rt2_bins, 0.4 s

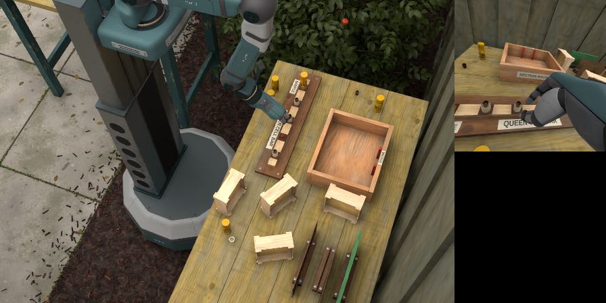R 456 46 70, 19 37 -91, 89 -46 0, 7, tips 15 31 124, 15 64 126, 7 43 73. Camera 800 -906 1662, -25 42 -87, 92 39 -8

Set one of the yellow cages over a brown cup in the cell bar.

0 127 116 132 128 128 121 213 128 123 128 128 132 127 128 128 128
